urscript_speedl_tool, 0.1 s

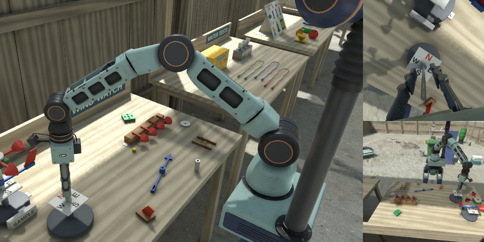R -291 760 816, -1 100 0, -29 0 96, 40. Base. Camera 919, 5 52 85, 100 -9 0

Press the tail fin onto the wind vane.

speedl(in_tool([-0.010, -0.003, -0.090, 0.00, 0.00, 0.00]), a=5)
rq_move(181)
set_base([0.000, 0.000, 0.00])
